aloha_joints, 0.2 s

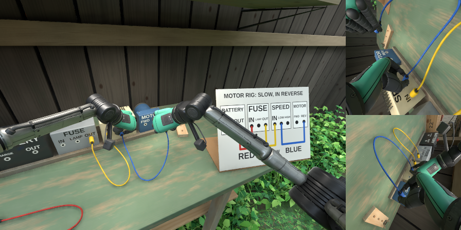R joints 58 43 -41 103 53 -65 -60, 632 -168 111, 70 -26 -67, 14 96 -23, 4, tips 15 33 125, 16 60 125, 7 45 65, -10 43 58, -21 42 53. L joints 96 15 -93 64 69 -48 -38, 703 -2 69, 57 33 -76, -20 95 26, 1, tips 17 -37 124, 17 -61 126, 7 -45 63, -10 -43 56, -22 -42 51. Torso joints 194. Base. Head -18 21. Camera 171 -30 464, 81 -29 -52, -30 -95 6
[1.678, 0.254, -1.615, 1.123, 1.200, -0.834, -0.656, 0.01, 0.017, -0.037, 0.124, 0.017, -0.061, 0.126, 0.007, -0.045, 0.063, -0.010, -0.043, 0.056, -0.022, -0.042, 0.051, 1.011, 0.743, -0.710, 1.805, 0.921, -1.131, -1.053, 0.04, 0.015, 0.033, 0.125, 0.016, 0.060, 0.125, 0.007, 0.045, 0.065, -0.010, 0.043, 0.058, -0.021, 0.042, 0.053, 0.194, 0.000, 0.000, 0.000, -0.315, 0.366]

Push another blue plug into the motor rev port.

[1.678, 0.257, -1.616, 1.112, 1.192, -0.830, -0.657, 0.00, 0.017, -0.036, 0.124, 0.016, -0.061, 0.126, 0.007, -0.045, 0.064, -0.010, -0.044, 0.056, -0.022, -0.042, 0.051, 1.013, 0.738, -0.712, 1.799, 0.920, -1.132, -1.055, 0.00, 0.015, 0.038, 0.123, 0.017, 0.054, 0.123, 0.007, 0.045, 0.065, -0.010, 0.043, 0.057, -0.021, 0.042, 0.053, 0.194, 0.000, 0.000, 0.000, -0.315, 0.366]
